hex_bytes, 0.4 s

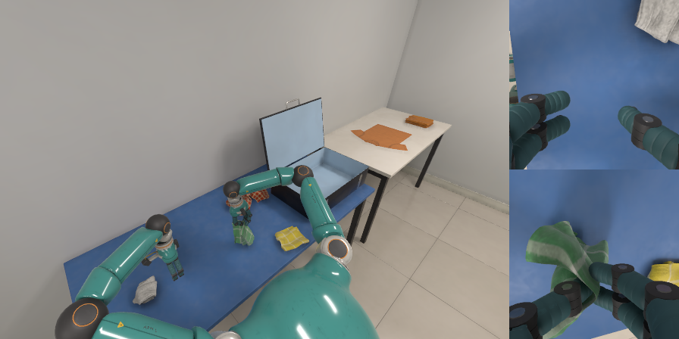R -62 860 821, 17 97 14, 78 -22 59, 0, tips 0 -7 145, 12 4 146, -12 4 146. L -312 808 541, 0 100 1, -65 -1 76, 40, tips 0 29 146, 12 -28 146, -12 -28 146. Base. Camera 1011, -1 56 83, 100 1 0

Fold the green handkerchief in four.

8CACA69636408047CFFFF800800800800800800800800800800800800800800800AEF800800800800800800800800800800800800
